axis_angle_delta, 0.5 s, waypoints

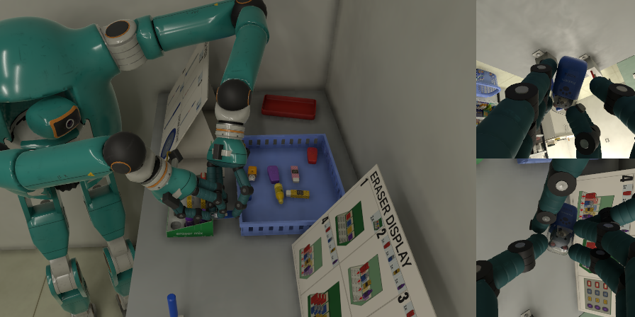R 526 261 189, 13 61 -78, 38 70 61, 19, tips 0 -15 145, 12 24 147, -12 19 145. L 511 289 175, 51 -36 -78, 80 53 27, 31, tips 0 39 144, 12 -7 155, -12 -12 156. Base. Camera 1104 35 862, -68 34 -65, 43 90 2

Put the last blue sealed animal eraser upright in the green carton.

right position: -3.4 -1.3 0.4; rotation: -0.06 -0.68 0.73 15.6; gripper: 0.5; thumb: 0.0 0.6 -0.2; index: 0.0 0.0 0.0; middle: 0.0 -0.8 -0.2
left position: -5.8 5.4 -0.6; rotation: -0.21 0.68 0.70 18.6; gripper: 3.0; thumb: 0.0 -0.1 0.0; index: 0.0 -0.1 0.0; middle: 0.0 -0.3 0.0
base: 0.0 0.0 0.0
